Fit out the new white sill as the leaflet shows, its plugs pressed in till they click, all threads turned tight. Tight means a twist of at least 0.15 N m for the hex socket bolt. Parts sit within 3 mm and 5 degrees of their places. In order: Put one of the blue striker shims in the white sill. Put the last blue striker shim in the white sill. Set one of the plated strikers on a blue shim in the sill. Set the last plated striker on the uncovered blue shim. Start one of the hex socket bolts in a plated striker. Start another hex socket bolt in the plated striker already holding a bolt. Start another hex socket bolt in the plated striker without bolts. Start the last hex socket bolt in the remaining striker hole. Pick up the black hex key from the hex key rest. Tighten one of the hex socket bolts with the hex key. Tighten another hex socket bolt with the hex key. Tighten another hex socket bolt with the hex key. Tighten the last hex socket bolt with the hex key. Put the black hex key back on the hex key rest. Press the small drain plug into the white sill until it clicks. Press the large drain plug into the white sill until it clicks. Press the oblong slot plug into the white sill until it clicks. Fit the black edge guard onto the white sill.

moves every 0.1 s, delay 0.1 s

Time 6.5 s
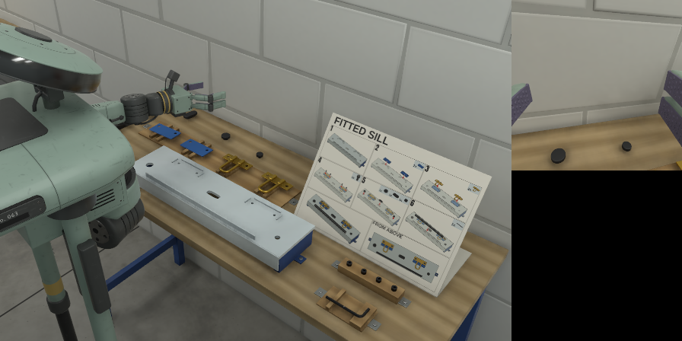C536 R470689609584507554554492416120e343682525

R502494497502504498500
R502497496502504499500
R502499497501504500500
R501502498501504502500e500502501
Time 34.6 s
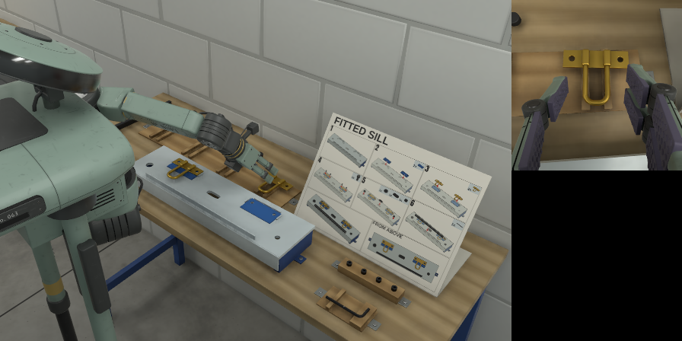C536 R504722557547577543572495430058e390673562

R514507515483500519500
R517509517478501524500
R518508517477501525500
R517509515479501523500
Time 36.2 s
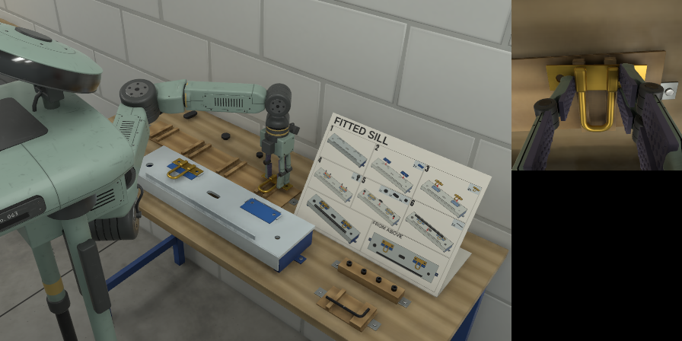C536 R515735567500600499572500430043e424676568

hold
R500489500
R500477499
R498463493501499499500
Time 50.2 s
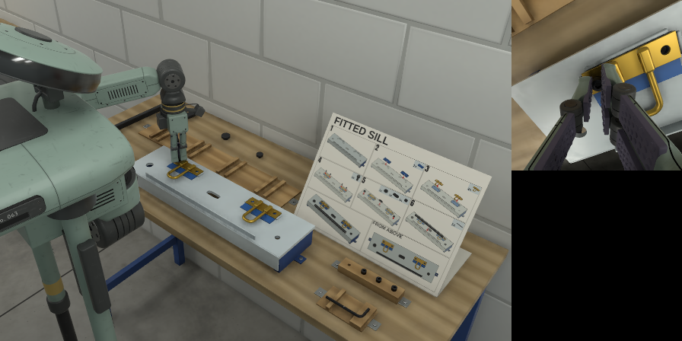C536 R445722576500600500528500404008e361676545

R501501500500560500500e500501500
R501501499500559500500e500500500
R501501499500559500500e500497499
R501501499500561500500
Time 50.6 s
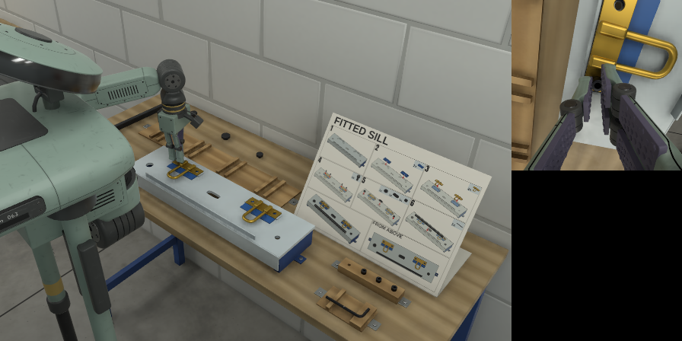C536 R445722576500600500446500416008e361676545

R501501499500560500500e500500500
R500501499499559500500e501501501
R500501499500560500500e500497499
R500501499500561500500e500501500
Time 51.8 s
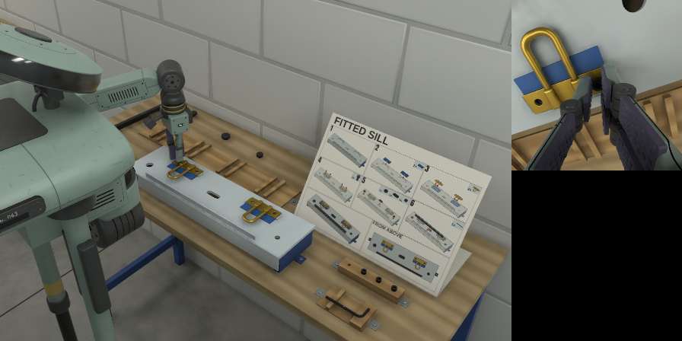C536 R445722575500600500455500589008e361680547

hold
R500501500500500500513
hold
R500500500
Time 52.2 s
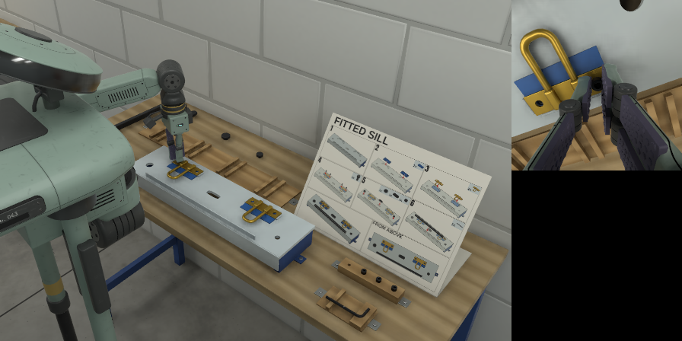C536 R445722575500600500456500590010e361681547

hold
hold
hold
hold
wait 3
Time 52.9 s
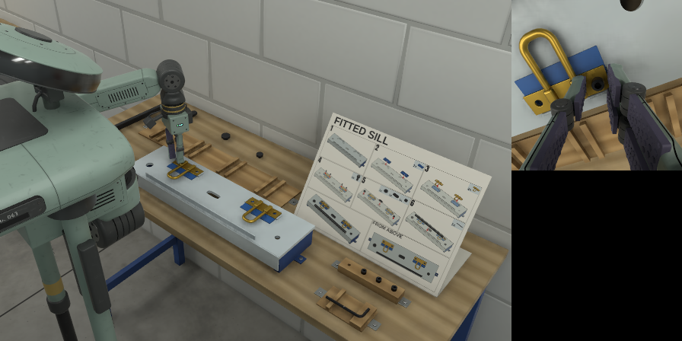C536 R445722575500600500456500590022e361681547

hold
R501490499500499500500
R504481497500498499503
R512480491501495498500e505485500
R520486484502491496500e507486501
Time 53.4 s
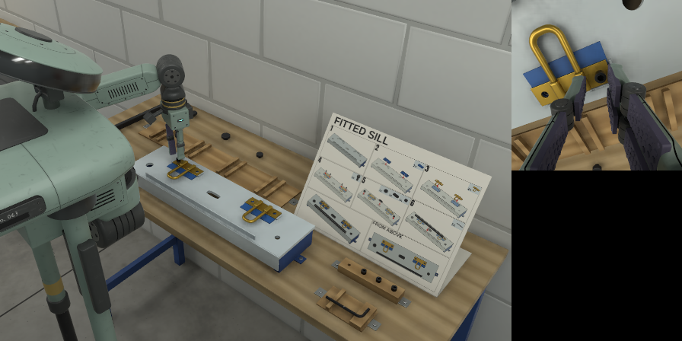C536 R446718575501600500455500589022e362679547

R532493475502485494500e508487503
R541496467503481492500e512486505
R545499463502479491500e515484506
R547499462502478489500
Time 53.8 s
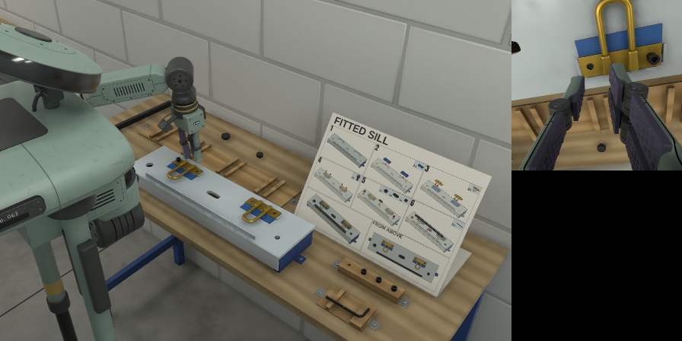C536 R460714563509599506436501577025e366673548

R548498462501478488500
R547499463500479489500e529488514
R548499462499478489500e537493520
R549499461498478490500e547499525
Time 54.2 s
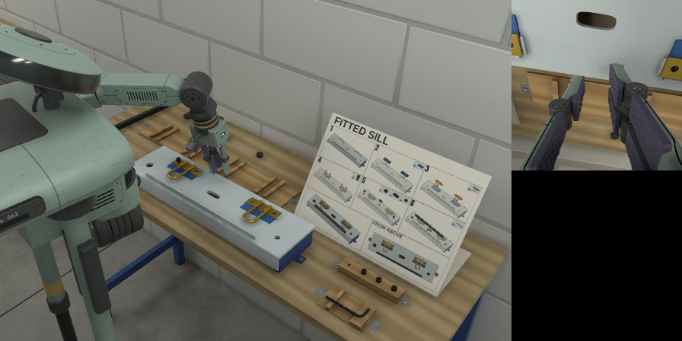C536 R479713547521597512416512553025e375666552

R548499462497479491500e556505527
R548499461496478492500e563502523
R548500461495478494500e568501519
R548500461494478495500e576505514
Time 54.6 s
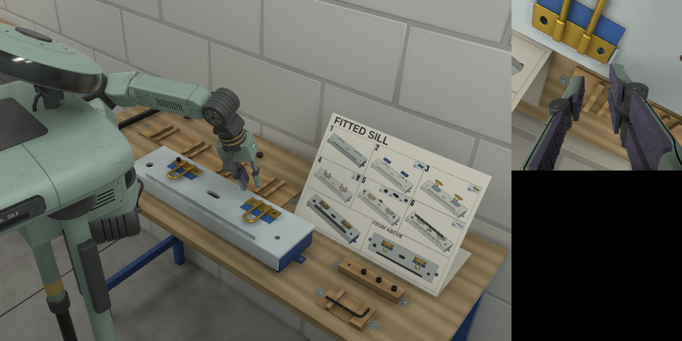C536 R497713533528595515407522528025e398665562

R547500462493479497500e577507507
R547500461492478498500e577505499
R546500461492478500500e571497490
R546501462492479501500e567495483
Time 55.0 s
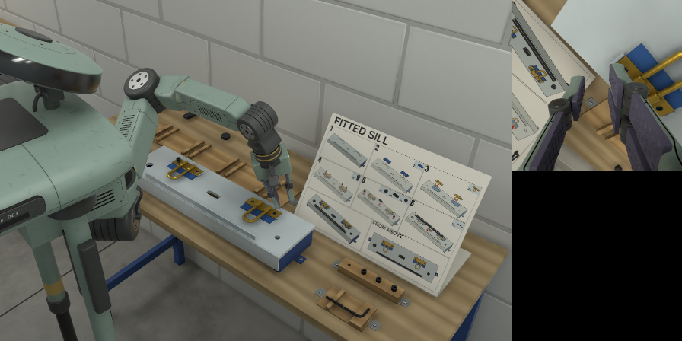C536 R519713515526595515404527491025e431666564

R547501461491479503500e569504479
R546502461491478504500e566507475
R545502462491478506500
R545501463492479506500
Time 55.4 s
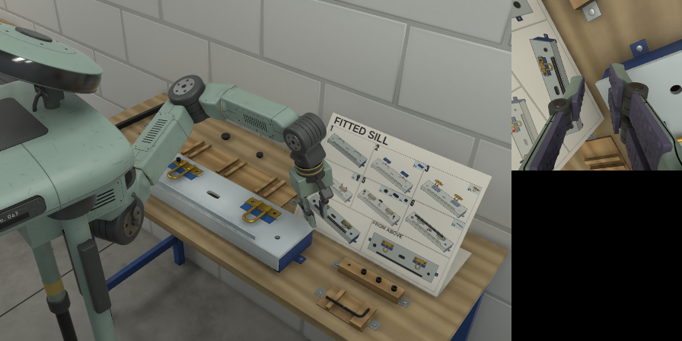C536 R538714498516598510411519459025e460667555

R545501462493479506500
R544503463494479506500
R538509468495481506500
R531517475496485505500
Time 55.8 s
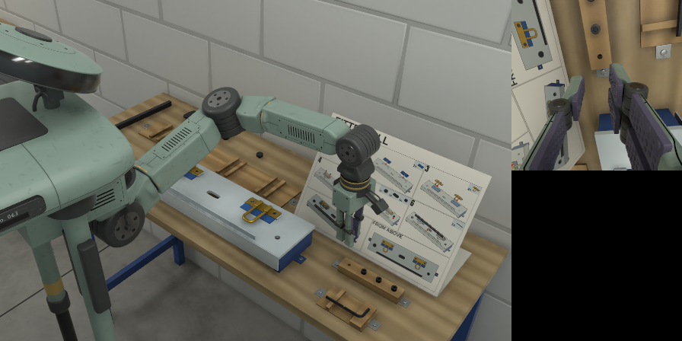C536 R554714484505600504424507436025e482667539

R519527485497491502500
R510533493498495500500
R503531500
R501524501
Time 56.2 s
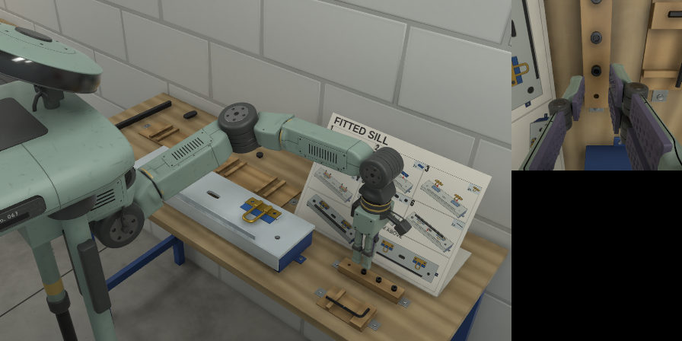C536 R563726476500600500435500424025e491672530

R500514501
hold
R500500500500500500500
R500500500
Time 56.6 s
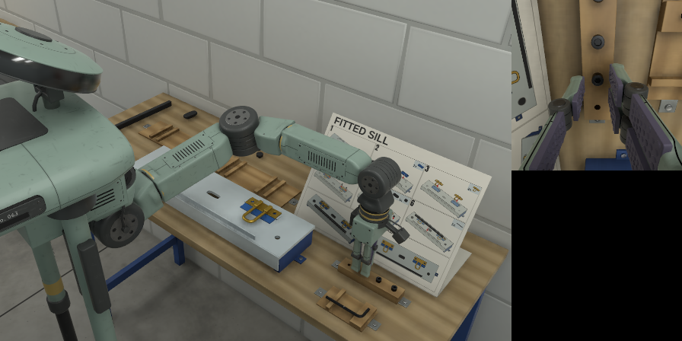C536 R563731477500600500435500424025e491675531

R500501500
R500505500
R500510500500501500475
R500508500
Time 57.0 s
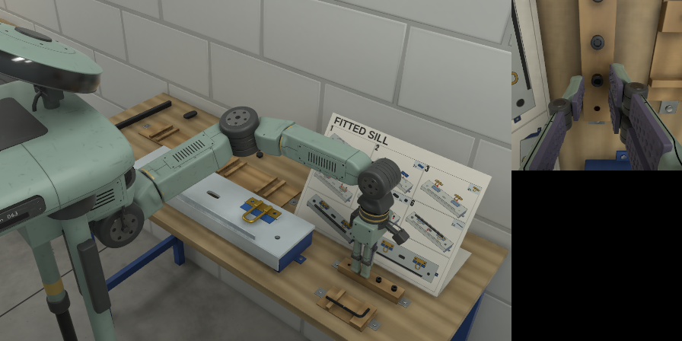C536 R563732477500600500435500424025e491676531

R500503500
hold
hold
hold
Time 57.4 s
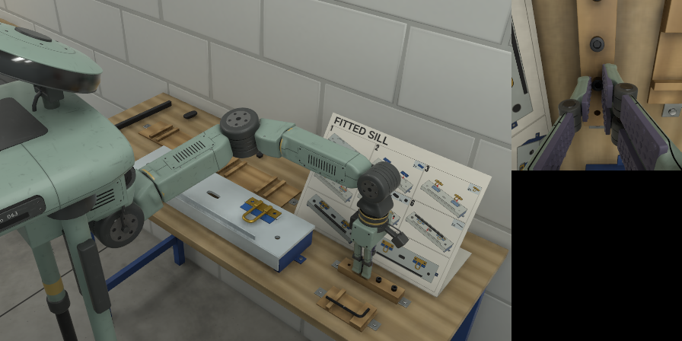C536 R563734477500600500434500425010e492677532

hold
hold
hold
hold
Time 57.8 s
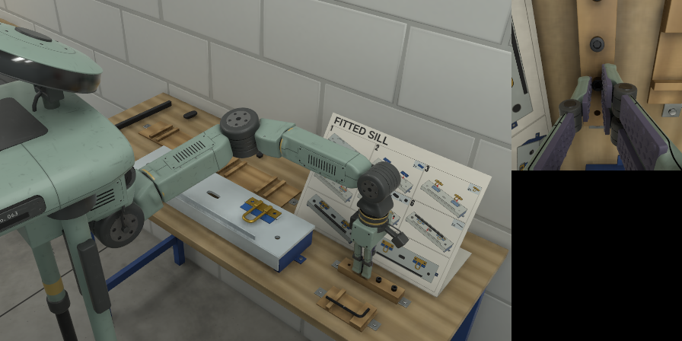C536 R563734477500600500434500425010e492677532

R500488500
R499474501500499500500
R496461504500496499500
R491457508501491498500
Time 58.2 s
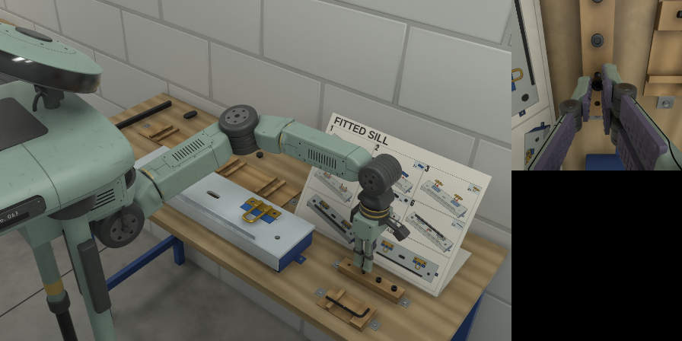C536 R563727477500600500435500424010e491674531

R483465514502482496500
R475479520502475493500
R469490526501469491500e464492534
R466494530500465490500e461501537
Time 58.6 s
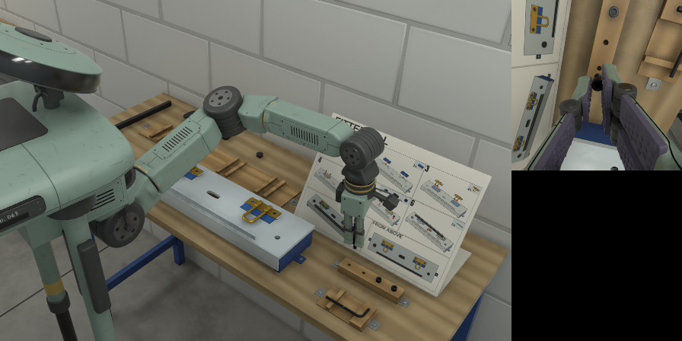C536 R555714484508600504459507409010e483665537

R465496530499464490500e459502534
R464497531498464489500e458507533
R464496530497464488500e456508530
R464496531495464488500
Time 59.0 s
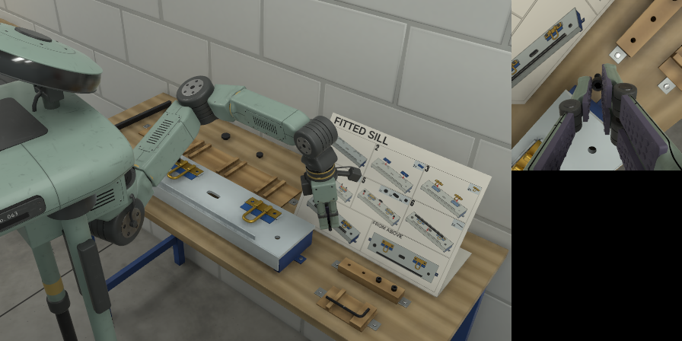C536 R540712496522597509509507401010e466665552

R464496531494464489500
R464496530493465490500
R463497531491464490500
R464497530489465491500
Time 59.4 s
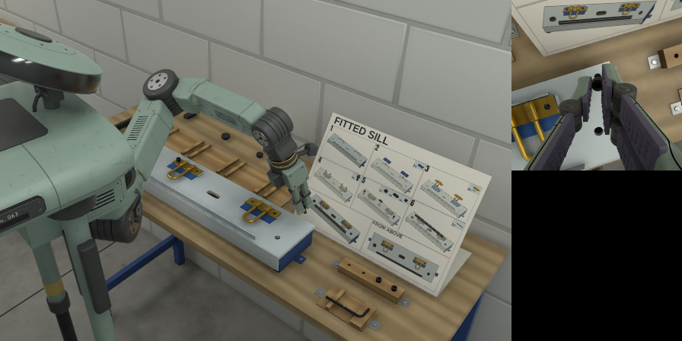C536 R525711509532594514557493418010e444666562

R463497531488464492500e445510511
R463498531488465494500
R463498531487465496500
R462498531486465497500
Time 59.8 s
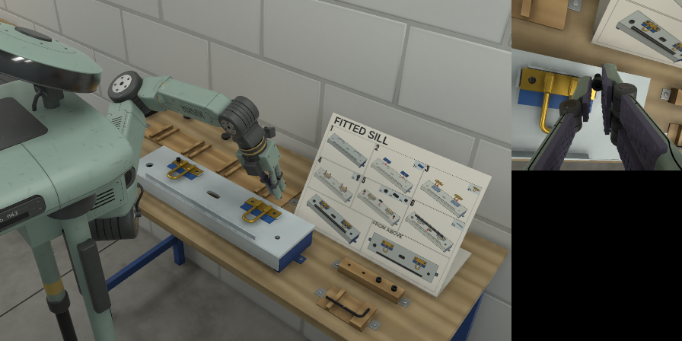C536 R510710522535592515587473459010e420669566

R462498531486465498500
R463499530486465500500
R462499530486465502500e454497486
R463498530487465504500
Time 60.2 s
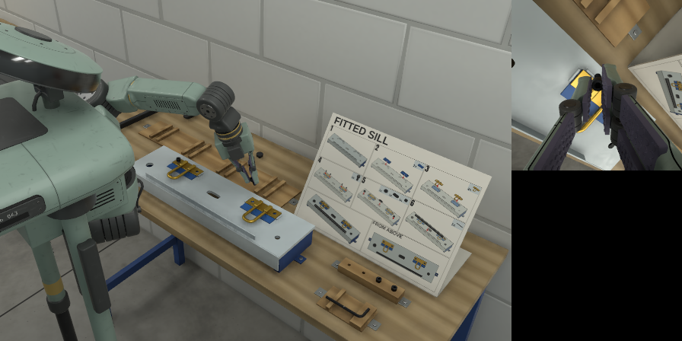C536 R494709535530594513594468512010e399673565

R463498531487464505500
R463499530488465506500
R463500530489465507500
R463499529491465508500
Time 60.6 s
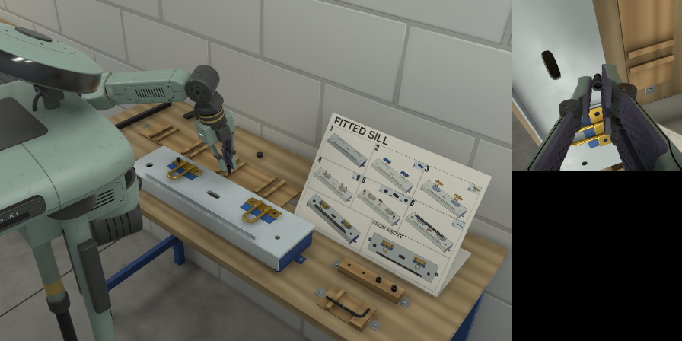C536 R479708548518598508577481561010e382671558

R463499529492463508500
R465499528493465508500e484489485
R470499524495471507500
R477500518497478506500
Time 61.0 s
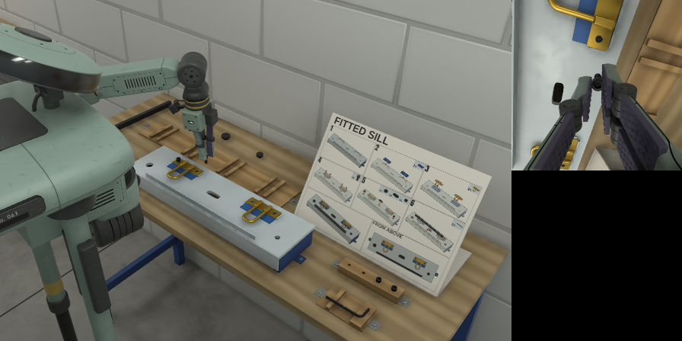C536 R464708559505600502537497593010e373666551

R486504511499486504500
R494508505499494502500
R498507502
R500503500500500500500
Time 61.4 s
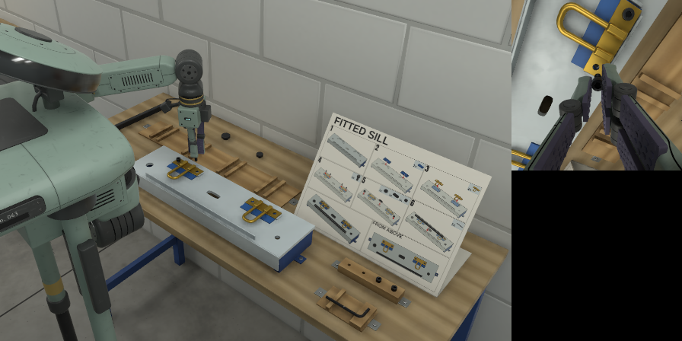C536 R459710564500600499521501598010e371664548

hold
R500500500
hold
hold
R500507499
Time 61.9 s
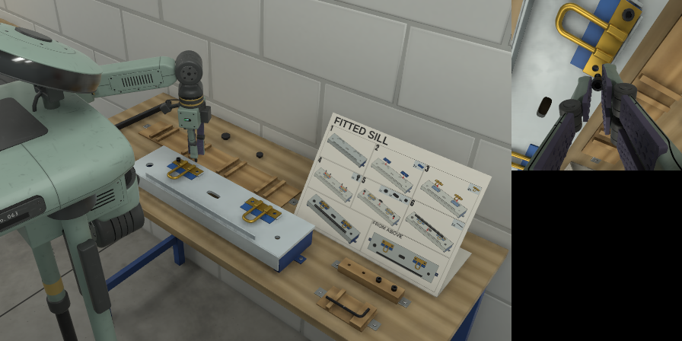C536 R459710564500600500521500598010e371664548

R500514498
R500520498
R500520499
R500516500
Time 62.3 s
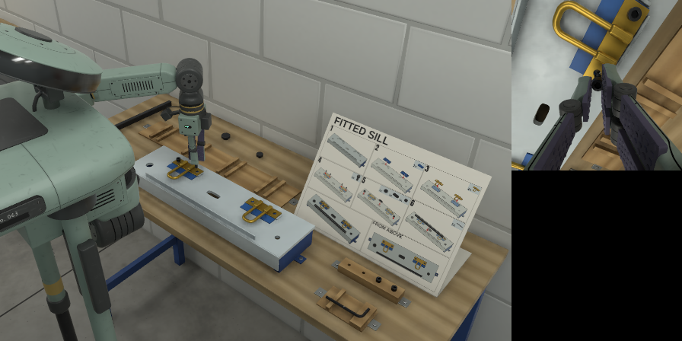C536 R459716563500600500521500598010e370666549

R500511500
hold
hold
R500500500
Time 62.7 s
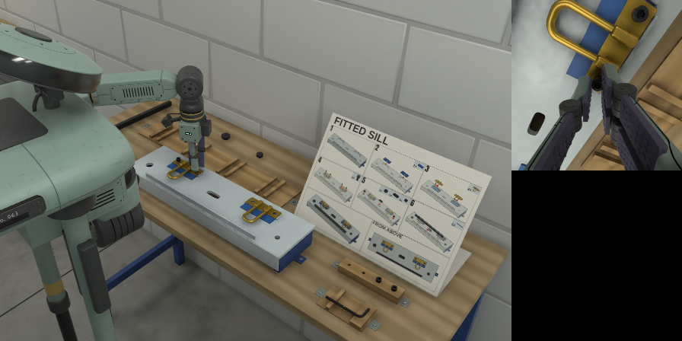C536 R459720563500600500521500598010e370668549

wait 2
R500502500
R500504500500502500500
R500504500500515500500e501511505
R500502500500531500500e503517508
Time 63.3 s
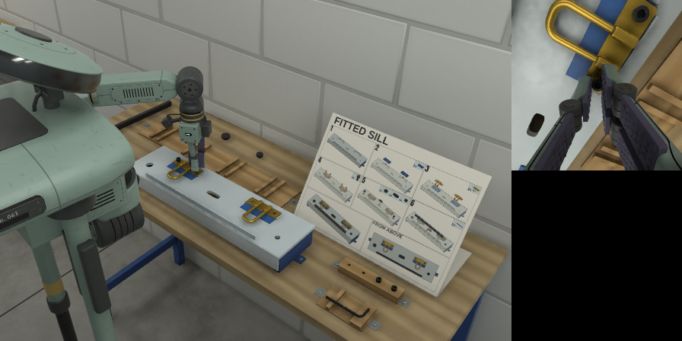C536 R459721563500600500522500598010e370669549

R500501500500546500500
R500501500500556500500e500513505
R500501500500560500500e501507503
R500501500500562500500e500500500
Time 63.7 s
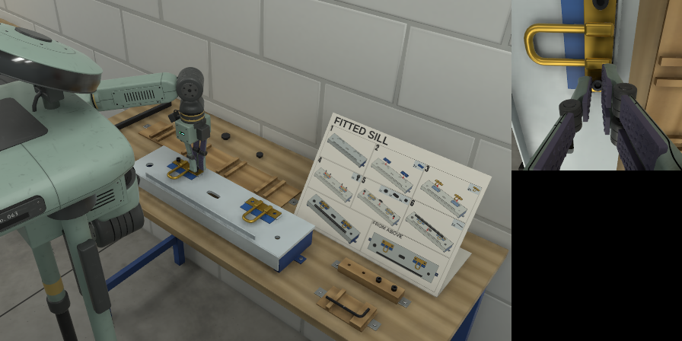C536 R459722563500600500572500570010e370675552

R500501500500561500500e500503501
R500501500500560499500e499500499
R501501500500561499500e500503501
R501501500500560500500e500499500
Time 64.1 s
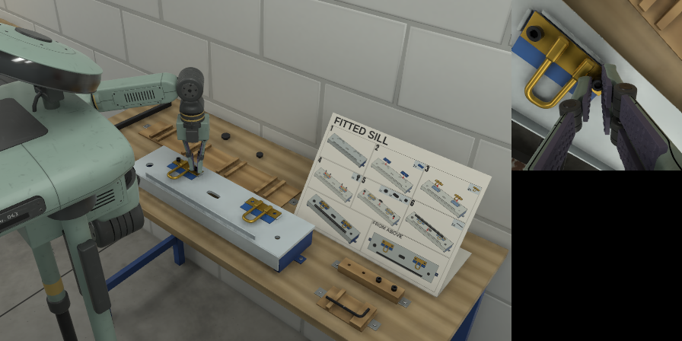C536 R459722563500600500599500490010e370676552

R501501500500561500500e500503501
R501501500500560499500e501501500
R501501500500561499500e500504501
R501501499500561500500e500499500
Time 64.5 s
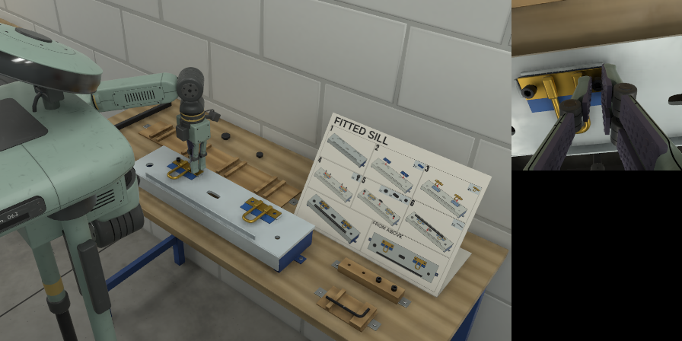C536 R459722564500600500558500419009e370676553

R501501499499560500500e501501501
R501501499499560500500e500500500
R501501499499560500500e500502501
R501501499499561500500e500499500
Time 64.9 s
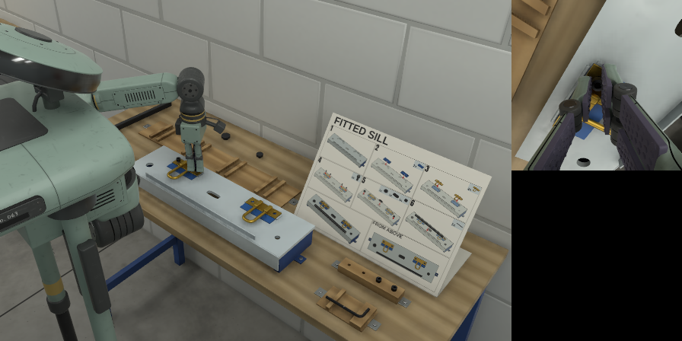C536 R459722564500600500476500403009e371676553

R500501499499561500500e499503501
R500501499499560500500e499501500
R500501499499560500500e500502501
R500501499500560500500e500500500
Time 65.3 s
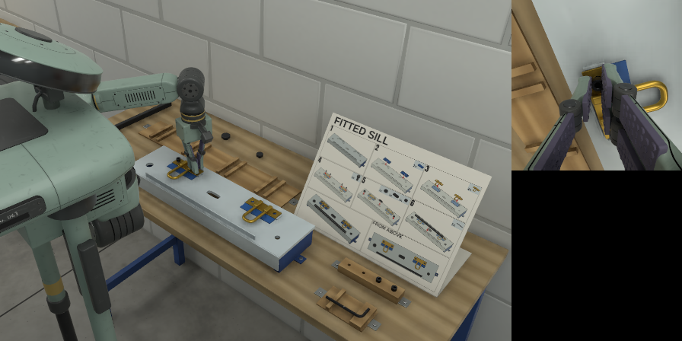C536 R459722564500600500410500456009e371676553

R500501499500561500500e500503501
R500501499499561500500e500500500
R500501499499560500500e500500500
R499501499500558500500
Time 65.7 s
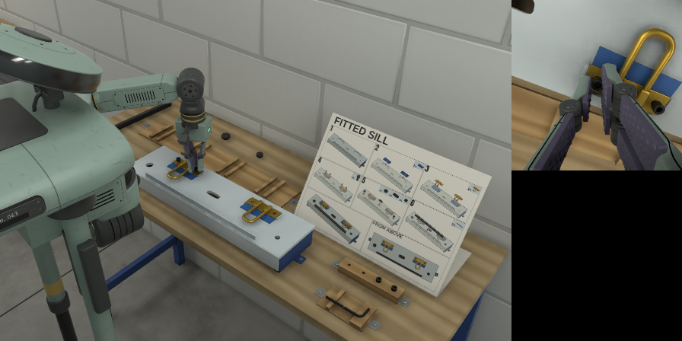C536 R459722563500600500408500540010e371676553

R499501499500553500500
R500501499500544500500
R500501500500531500500
R500501500500518500500
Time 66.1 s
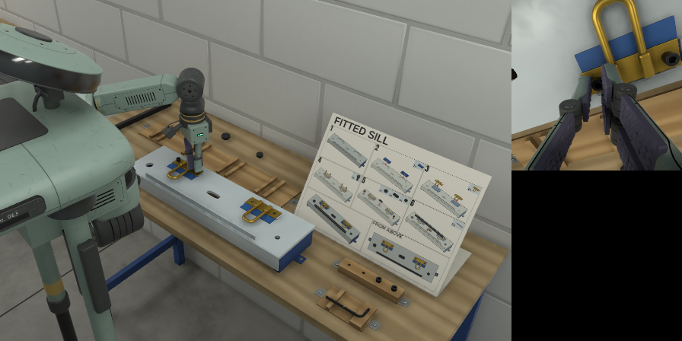C536 R459722563500600500460500592009e371682555

R500501500500508500500
hold
hold
R500501500500500500512
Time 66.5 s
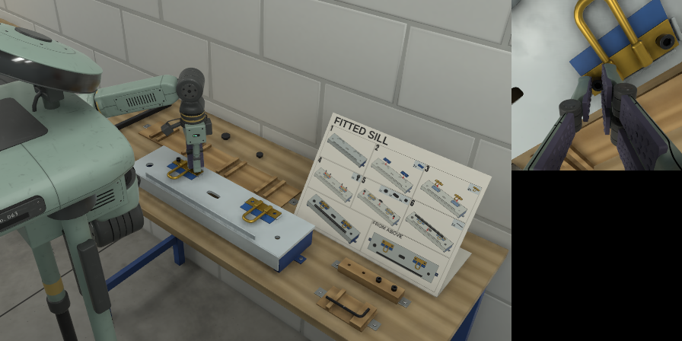C536 R459722563500600500476500597009e372684556

R500500500
hold
hold
hold
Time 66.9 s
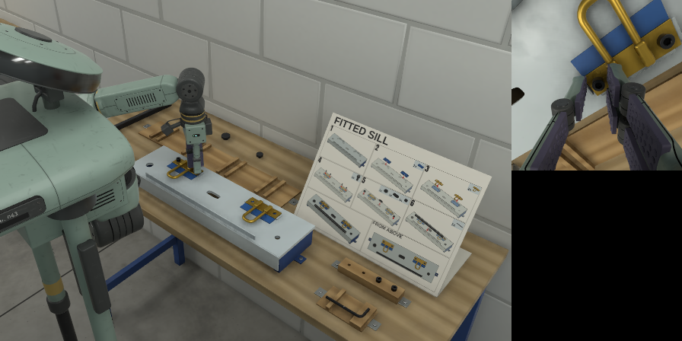C536 R459722563500600500477500597022e372684556

hold
hold
hold
R501490499500499500500
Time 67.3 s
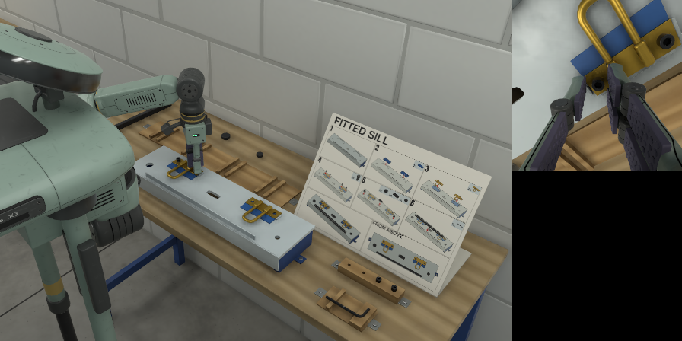C536 R459722563500600500476500597022e372684556

R503481498500498499503
R510480492501494497500e505486500
R519486485501490495500e508485501
R530492476502484492500
